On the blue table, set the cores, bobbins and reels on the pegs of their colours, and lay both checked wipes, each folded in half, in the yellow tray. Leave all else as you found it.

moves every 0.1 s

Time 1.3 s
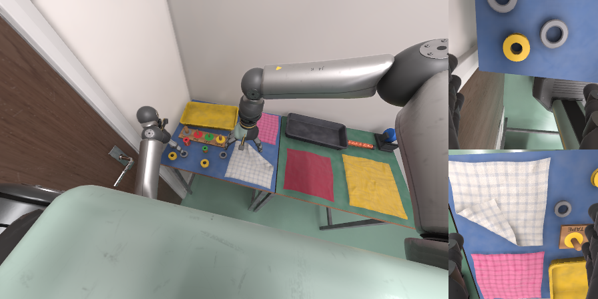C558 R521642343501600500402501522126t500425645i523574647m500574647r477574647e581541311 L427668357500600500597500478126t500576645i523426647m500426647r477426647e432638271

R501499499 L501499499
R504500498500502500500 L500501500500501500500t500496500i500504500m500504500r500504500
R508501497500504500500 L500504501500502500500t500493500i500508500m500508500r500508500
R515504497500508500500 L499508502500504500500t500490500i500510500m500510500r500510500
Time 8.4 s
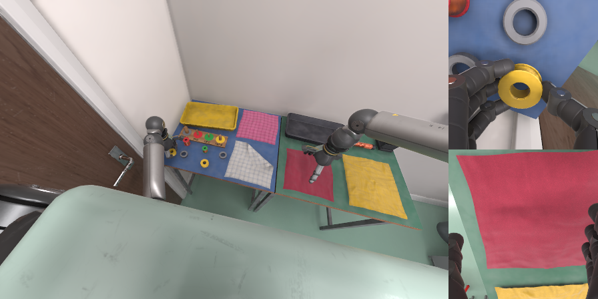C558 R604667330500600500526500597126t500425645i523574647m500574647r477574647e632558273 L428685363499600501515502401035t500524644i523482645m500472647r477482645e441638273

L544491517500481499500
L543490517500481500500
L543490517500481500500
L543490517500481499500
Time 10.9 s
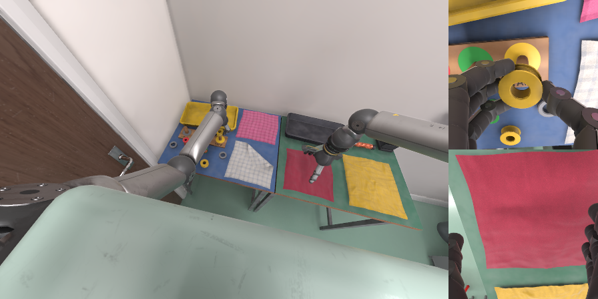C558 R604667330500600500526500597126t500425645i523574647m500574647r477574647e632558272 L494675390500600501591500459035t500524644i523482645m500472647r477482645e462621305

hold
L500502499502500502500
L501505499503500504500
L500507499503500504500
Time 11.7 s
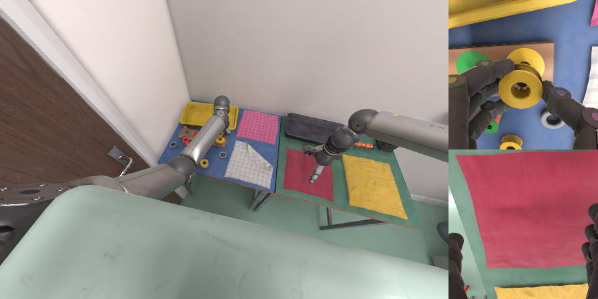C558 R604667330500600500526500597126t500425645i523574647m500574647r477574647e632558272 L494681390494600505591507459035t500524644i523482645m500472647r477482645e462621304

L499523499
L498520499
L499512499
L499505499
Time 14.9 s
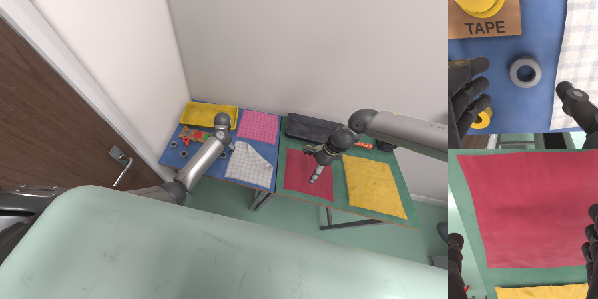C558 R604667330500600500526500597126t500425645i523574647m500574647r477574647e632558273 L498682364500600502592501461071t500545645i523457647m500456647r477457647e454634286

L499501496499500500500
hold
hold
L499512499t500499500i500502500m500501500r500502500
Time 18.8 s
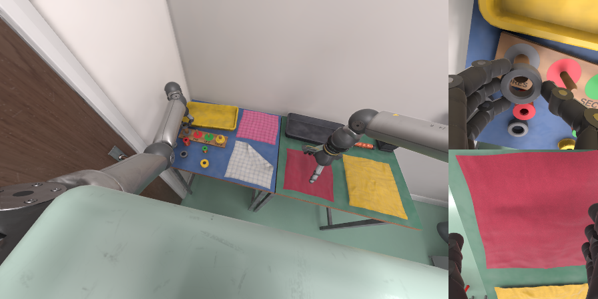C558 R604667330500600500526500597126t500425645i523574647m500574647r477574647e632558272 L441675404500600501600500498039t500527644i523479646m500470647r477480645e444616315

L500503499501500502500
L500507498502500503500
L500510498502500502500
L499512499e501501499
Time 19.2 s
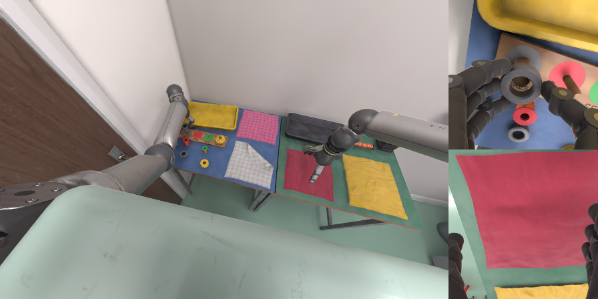C558 R604667330500600500526500597126t500425645i523574647m500574647r477574647e632558272 L441678404497600503600503498039t500527644i523479646m500470647r477480645e444617313

L499519499
R499499499 L499525498
L500522499
L499516499
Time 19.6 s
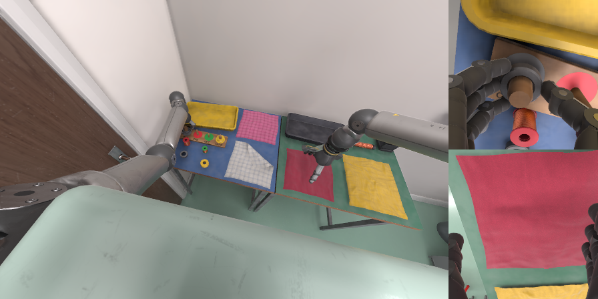C558 R604667330500600500526500597126t500425645i523574647m500574647r477574647e632558272 L441687404497600503600503498039t500527644i523479646m500470647r477480645e445616314

L499507499
hold
L500499498
Lt500487497m500517496r500503500
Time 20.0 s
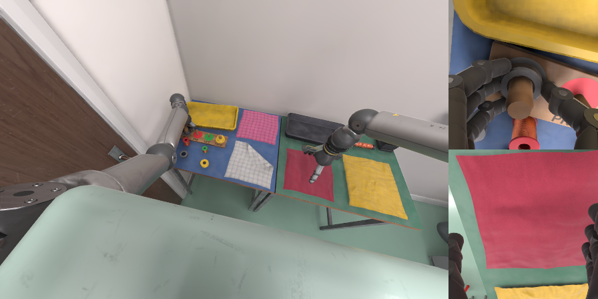C558 R604667330500600500526500597126t500425645i523574647m500574647r477574647e632558272 L441690404497600503600503498039t500527644i523479646m500470647r477480645e446616314

hold
L499498499
hold
L499497499
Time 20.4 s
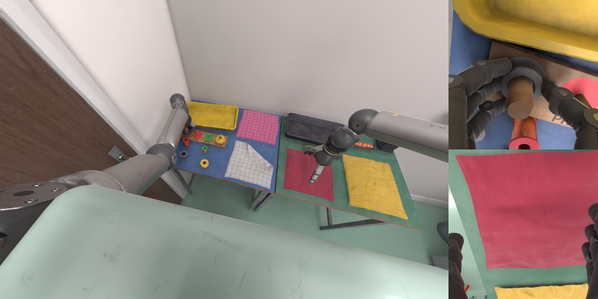C558 R604667330500600500526500597126t500425645i523574647m500574647r477574647e632558272 L441690404497600503600503498039t500527645i523479646m500470647r477481645e446616314

hold
hold
hold
L499500499t500493498i500502499m500508498r500501499
Lt500499500i500500501m500501500r500500501
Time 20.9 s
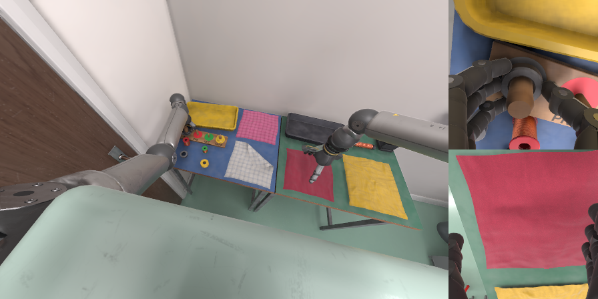C558 R604667330500600500526500597126t500425645i523574647m500574647r477574647e632558272 L441689404497600503600503498040t500528645i523479646m500470647r477481645e446616314

Lt500501500i500499500m500499500r500499500
Li500499500r500499500
Lt500501500m500499500r500499500
L499498498t500501500i500499500r500498500
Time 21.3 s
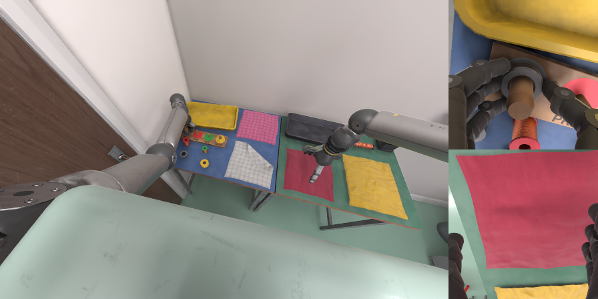C558 R604667330500600500526500597126t500425645i523574647m500574647r477574647e632558272 L441689405497600503600503498043t500529645i523478646m500468647r477480645e446616314

L499491498t500505500i500494500m500495500r500494500
L499482498t500509499i500487500m500493499r500486500
L500469495t500512499i500485500m500490499r500484500
L499463487500502500500t500512500i500485500m500490499r500484501
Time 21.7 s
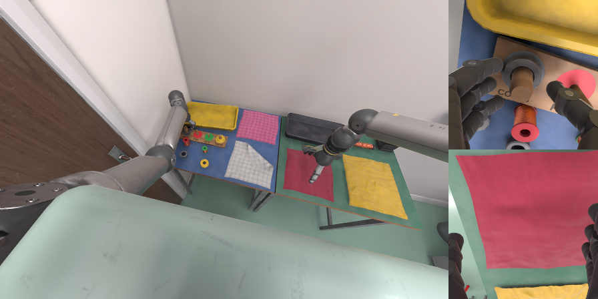C558 R604667330500600500526500597126t500425645i523574647m500574647r477574647e632558272 L441682404497600503600503498056t500536645i523468646m500462647r477469646e444618312

L499476470499505500500t500509500i500489500m500492500r500488501
L499497453498509499500m500496500
L499508446498510499500m500499500r500496500
L498511445499510499500m500501500
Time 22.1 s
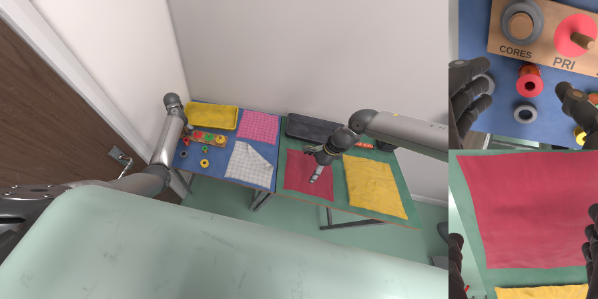C558 R604667330500600500526500597126t500425645i523574647m500574647r477574647e632558272 L441678387498600502599502487071t500544645i523458646m500455647r477458647e439629297

L499512447498510499500
L499511452498509499500m500501500
L499508464499506499500
L499506476499504499500
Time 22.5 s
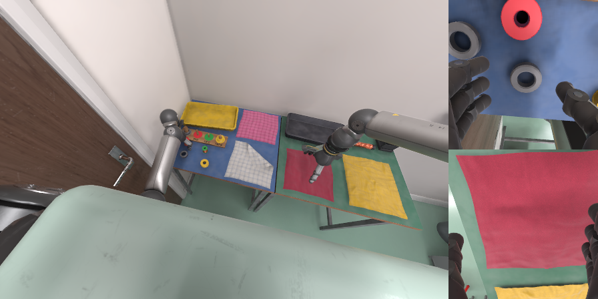C558 R604667330500600500526500597126t500425645i523574647m500574647r477574647e632558273 L440682368499600501597501475071t500545645i523457646m500456647r477457647e436637278

L499502488
hold
hold
hold
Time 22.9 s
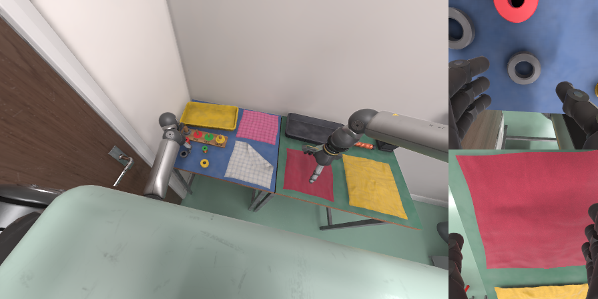C558 R604667330500600500526500597126t500425645i523574647m500574647r477574647e632558273 L440683365500600501596500473071t500545645i523457646m500456647r477457647e436637276

hold
L500500499
hold
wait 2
L500512500t500496500i500504500m500503500r500504500
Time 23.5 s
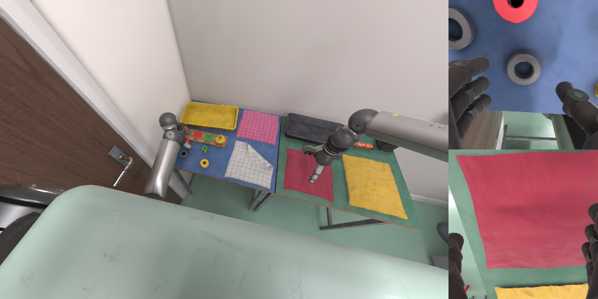C558 R604667330500600500526500597126t500425645i523574647m500574647r477574647e632558273 L440683365500600501596500473071t500545645i523457646m500456647r477457647e436637276

L500524500t500493500i500507500m500507500r500507500
L500525499t500490500i500511500m500510500r500510500
L499517499t500488500i500512500m500512500r500511500
L499509499t500488500i500512500m500512500r500512500
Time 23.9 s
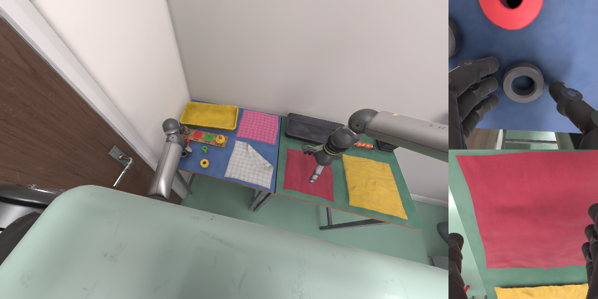C558 R604667330500600500526500597126t500425645i523574647m500574647r477574647e632558273 L440693365500600500596500473051t500535645i523468646m500467647r477467647e439638275

Lt500488500i500512500m500512500r500512500
Lt500488500i500512500m500512500r500512500
Lt500499500i500499500m500501500r500501500
Lt500495498i500499499m500504498r500499499
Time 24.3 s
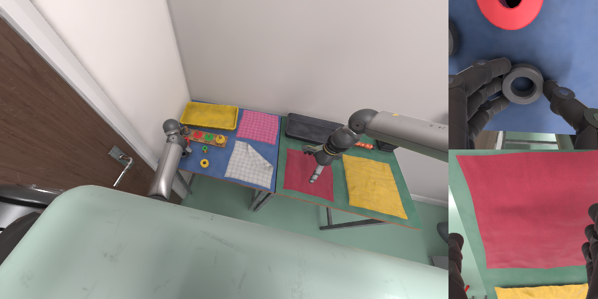C558 R604667330500600500526500597126t500425645i523574647m500574647r477574647e632558273 L441693365500600500596500473042t500530646i523477646m500470648r477477647e440638275

L499498499t500489496i500500499m500508497r500500499
L499492500t500485495i500504498m500510497r500504498
L499484502t500487496
L499476512t500487497i500505499m500514497r500505499
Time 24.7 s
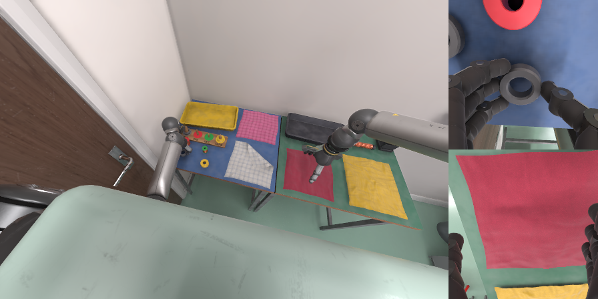C558 R604667330500600500526500597126t500425645i523574647m500574647r477574647e632558273 L440689366500600500596500473040t500526644i523478645m500469647r477478645e439638275

L499471525m500516497r500505499
L500470536
L500472541
L500478545
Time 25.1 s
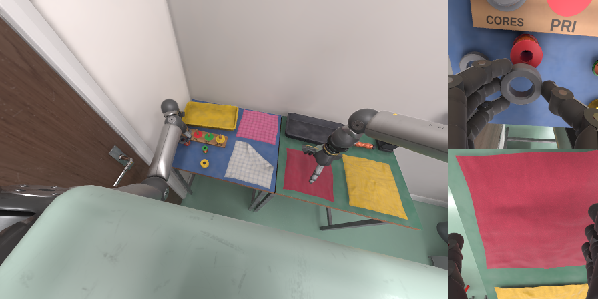C558 R604667330500600500526500597126t500425645i523574647m500574647r477574647e632558273 L441677382500600500596500473040t500527645i523479645m500470647r477479645e438632290

L500485546
L499492546
L499498542
L500500531
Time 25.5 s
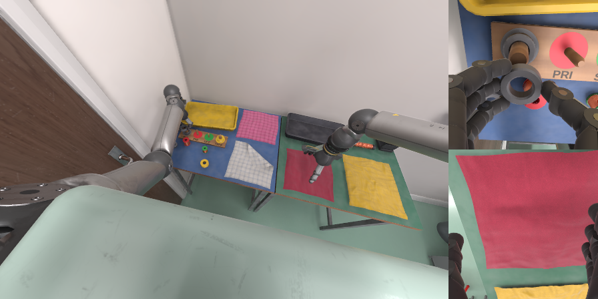C558 R604667330500600500526500597126t500425645i523574647m500574647r477574647e632558272 L441675401500600500596500473040t500527645i523479645m500470647r477479645e442621309

L500499519
L500499509
hold
hold
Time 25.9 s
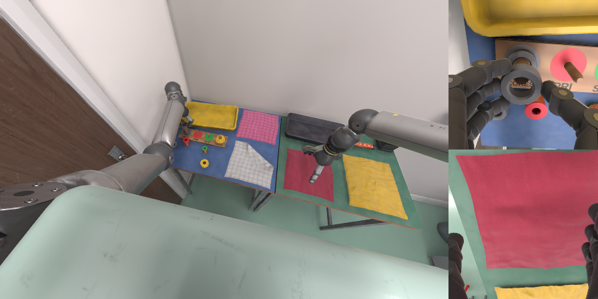C558 R604667330500600500526500597126t500425645i523574647m500574647r477574647e632558272 L441675405500600500596500473040t500527645i523479645m500470647r477479645e443616314

hold
L500503498501500501500
L500507497502500502500
L500509497
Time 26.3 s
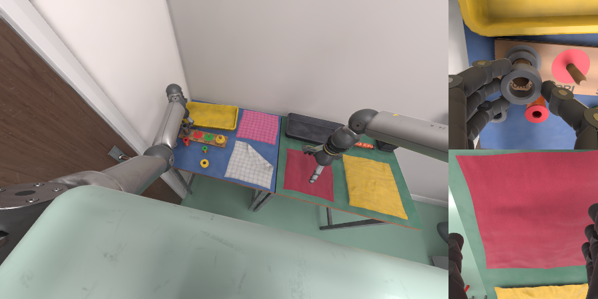C558 R604667330500600500526500597126t500425645i523574647m500574647r477574647e632558272 L441677404498600502596502473040t500527645i523480645m500470647r477479645e443617313

L499509499
L499514499
L499517499
L500515498
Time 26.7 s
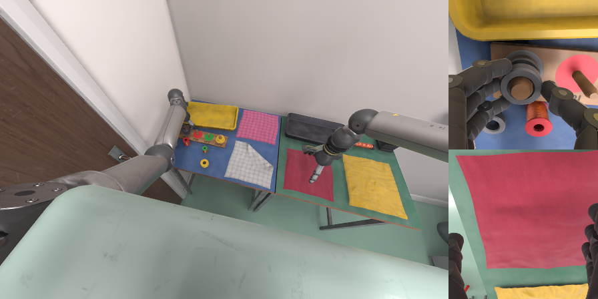C558 R604667330500600500526500597126t500425645i523574647m500574647r477574647e632558272 L441684404498600502596502473040t500527645i523480645m500470647r477479645e444617313

L500510499
hold
L499500498
hold
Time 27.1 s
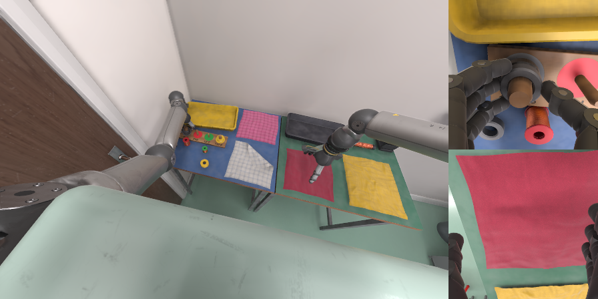C558 R604667330500600500526500597126t500425645i523574647m500574647r477574647e632558272 L441686404498600502596502473040t500527645i523479645m500470647r477479645e445617313

hold
L499499499t500490497i500502500m500512497r500502500
L499500499t500497499i500501500m500504499r500501500
Lt500501500i500499500m500499500r500499500
hold
Lt500501500i500499500m500499500r500499500
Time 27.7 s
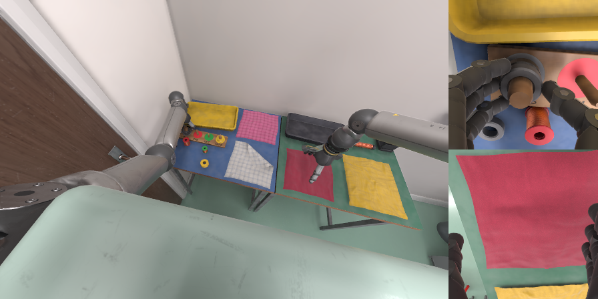C558 R604667330500600500526500597126t500425645i523574647m500574647r477574647e632558272 L441686404498600502596502473043t500529645i523479645m500468647r477478645e445617314

L499498499t500501500i500498500m500499500r500499500
L499491499t500503500i500496500m500497500r500496500
L499483498t500507500i500489500m500494500r500489500
L497476495500503500500t500511500i500486501m500492500r500486501
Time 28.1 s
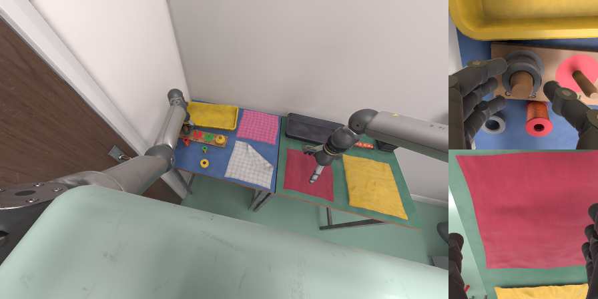C558 R604667330500600500526500597126t500425645i523574647m500574647r477574647e632558272 L441682404498600502596503473050t500532645i523472646m500464647r477472646e444617313

L494474492500507500500t500512500i500485501m500490499r500485501
L493484490500513500500t500511500i500487501m500491499r500487501
L492494489499517499500
L491501488499519499500m500498500
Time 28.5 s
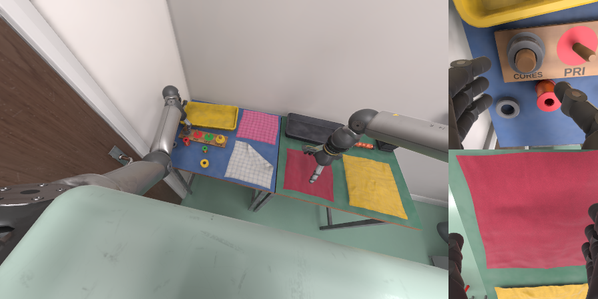C558 R604667330500600500526500597126t500425645i523574647m500574647r477574647e632558272 L438676400499600502589502454070t500543645i523458647m500455646r477458647e441621309

L490503488499519500500m500501500
L489504486499520500500
L489503487500520500500
L490504487500519500500
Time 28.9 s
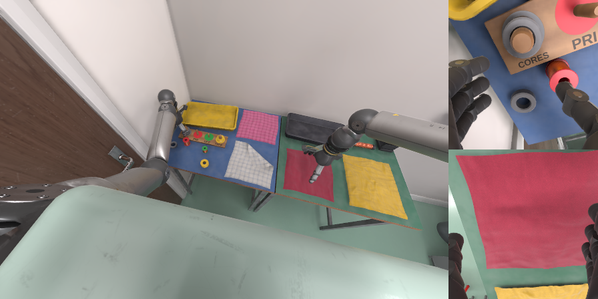C558 R604667330500600500526500597126t500425645i523574647m500574647r477574647e632558272 L433678395499600502571502430070t500544645i523457647m500456646r477457647e439624304

L490505486499519500500
L489504487499519500500
L489504487500519500500
L490504486500519500500
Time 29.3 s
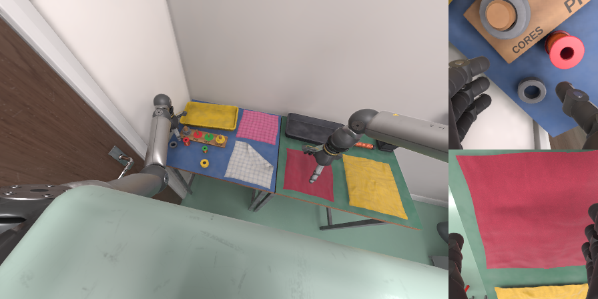C558 R604667330500600500526500597126t500425645i523574647m500574647r477574647e632558272 L429680390499600502548502413070t500544645i523457647m500456646r477457647e438628299

L490505486499519500500
L489504487499519500500
L490504487500519500500
L490504487500518499500
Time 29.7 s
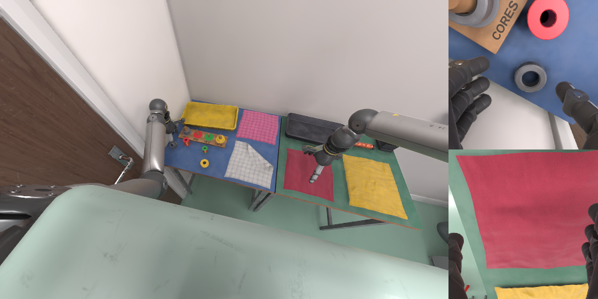C558 R604667330500600500526500597126t500425645i523574647m500574647r477574647e632558272 L425682384500600501522501402070t500544645i523457647m500456646r477457647e437630294

L491504488499516500500
L493502491499513500500
L496501494500508500500
L498500497500504500500
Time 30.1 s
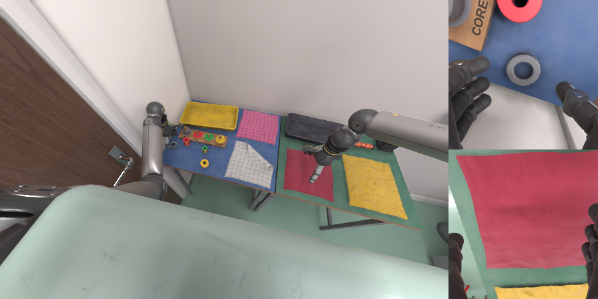C558 R604667330500600500526500597126t500425645i523574647m500574647r477574647e632558273 L422683381500600501505501400070t500544645i523457647m500456646r477457647e437632292

L499500498
hold
hold
L500511500t500498500i500502500m500502500r500502500
L500522500501500499500t500494500i500505500m500505500r500505500
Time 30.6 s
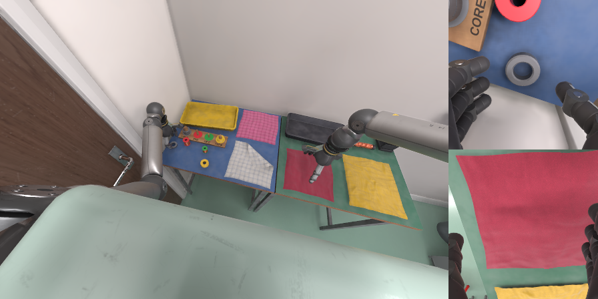C558 R604667330500600500526500597126t500425645i523574647m500574647r477574647e632558273 L422685381500600500505500400070t500544645i523458647m500456646r477457647e437632292

L500522500t500491500i500509500m500509500r500509500
L500516500t500489500i500511500m500511500r500511500
L499508499t500488500i500512500m500512500r500512500
Lt500488500i500512500m500512500r500512500
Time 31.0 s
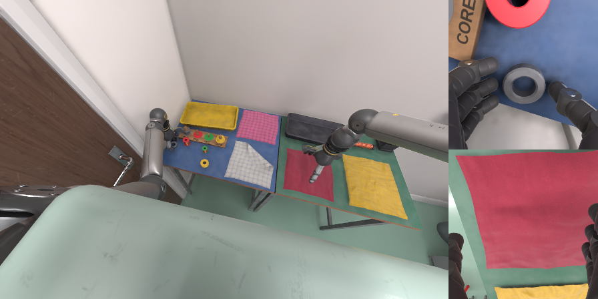C558 R604667330500600500526500597126t500425645i523574647m500574647r477574647e632558272 L423693381500600501505501400050t500535645i523468647m500467647r477467647e436632291

Lt500488500i500512500m500512500r500512500
Lt500501500i500512500m500504500r500512500
Lt500496498i500500499m500503499r500500499
L500498499t500490497i500500499m500506498r500500499
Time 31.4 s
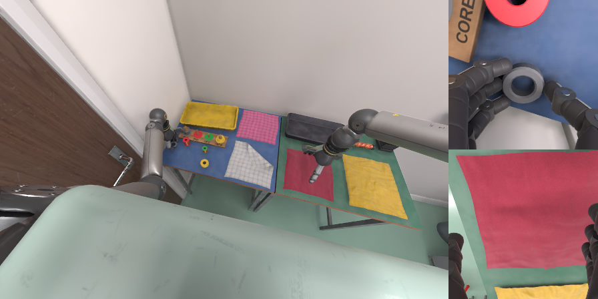C558 R604667330500600500526500597126t500425645i523574647m500574647r477574647e632558273 L422693382500600501505501400043t500531645i523480647m500471647r477480647e436632291

L500492499t500484495i500500498m500508498r500501498
L501483501m500509498
L506473508500503500500t500486497i500505499m500514497r500505499
L512466516500506500500t500487497m500516497
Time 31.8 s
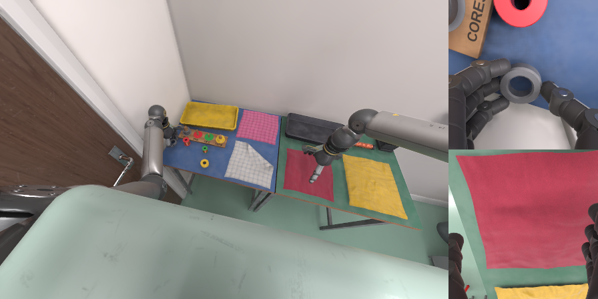C558 R604667330500600500526500597126t500425645i523574647m500574647r477574647e632558273 L424686383500600501503501400040t500527644i523478645m500468647r477478646e437631293

L520468525500509500500
L526475533500511500500
L528483536500511500500
L527489534500510500500
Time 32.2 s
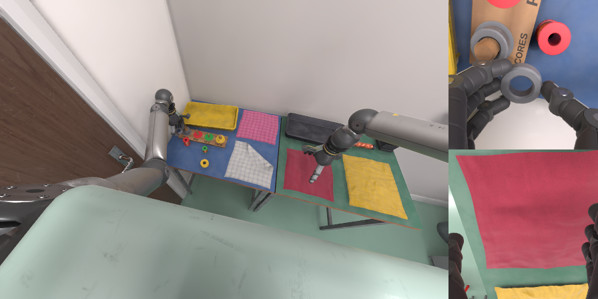C558 R604667330500600500526500597126t500425645i523574647m500574647r477574647e632558272 L434676396500600501488501401040t500527644i523480646m500469647r477479646e439623305

L520495525500508500500
L512498516500505500500
L506499507
hold
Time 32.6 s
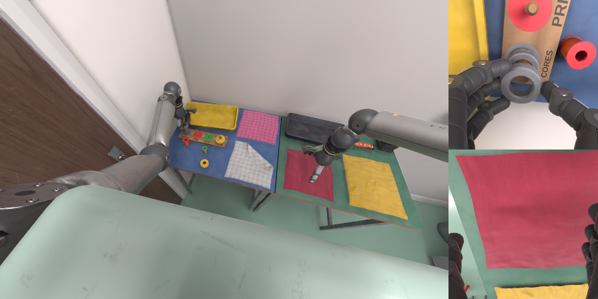C558 R604667330500600500526500597126t500425645i523574647m500574647r477574647e632558272 L440675404500600500480500402040t500527644i523480646m500469647r477479646e440617313

hold
hold
L499502498503500499500
L499505497505500498500
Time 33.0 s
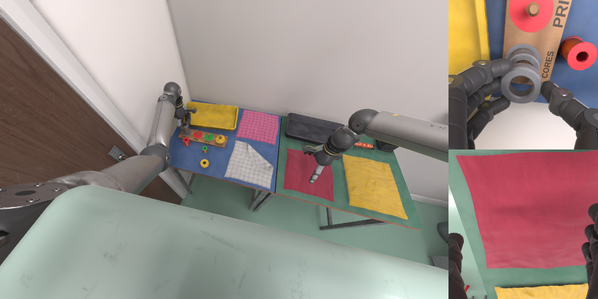C558 R604667330500600500526500597126t500425645i523574647m500574647r477574647e632558272 L440675404501600502481502402040t500527644i523480646m500469647r477479646e440618312

L499509497
L499510498
L499512499
L499511499
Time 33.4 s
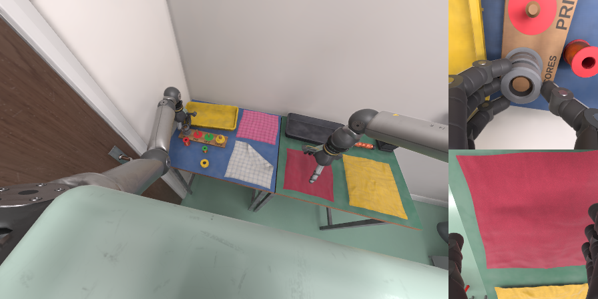C558 R604667330500600500526500597126t500425645i523574647m500574647r477574647e632558272 L440680404502600505481505402040t500527644i523480646m500469647r477479646e440619311

L499506499
hold
L500499498
hold
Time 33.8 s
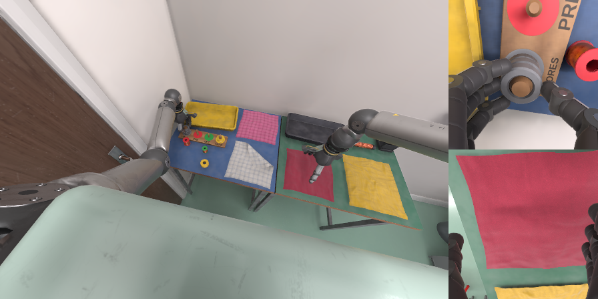C558 R604667330500600500526500597126t500425645i523574647m500574647r477574647e632558272 L440682404502600505481505402040t500527644i523480646m500469647r477479646e440619311

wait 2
Lt500493498i500501499m500508498r500502499
L500500499t500499500i500501500m500501500r500501500
Lt500501500i500499500m500499500r500499500
Lr500499500
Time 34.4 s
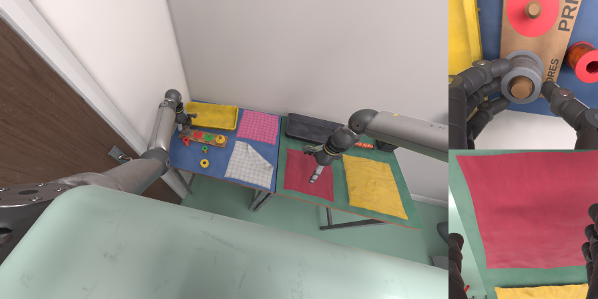C558 R604667330500600500526500597126t500425645i523574647m500574647r477574647e632558272 L440682404502600505481505402043t500528645i523479646m500468647r477478646e440619311

Lt500501500i500499500m500499500r500498500
L499498499t500501500i500498500m500499500
L499491498t500505500i500494500m500495500r500495500
L500484495t500510500i500487500m500492499r500488500
L503481482499501500500t500510500i500486500m500492499r500487500
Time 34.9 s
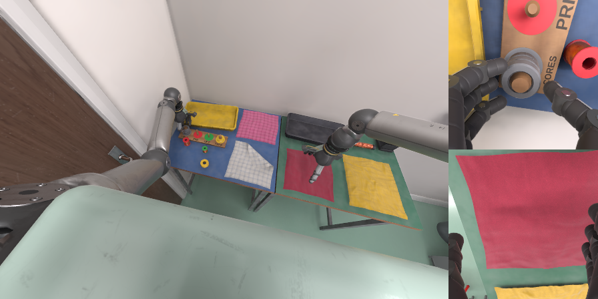C558 R604667330500600500526500597126t500425645i523574647m500574647r477574647e632558272 L440679403502600505481505402051t500532645i523473646m500464647r477473646e440620310

L504483468498501501500t500507500m500496499r500489500
L505492459498500501500m500500499
L505503459498500501500m500502500
L503511472m500502500
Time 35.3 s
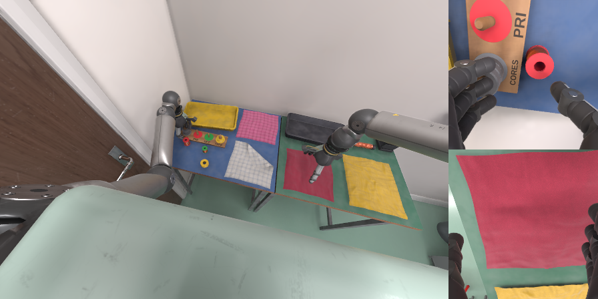C558 R604667330500600500526500597126t500425645i523574647m500574647r477574647e632558273 L442675388500600503480503402060t500539645i523463646m500460646r477463646e444629297

L501515487
L500510496499500500500m500501500
hold
hold
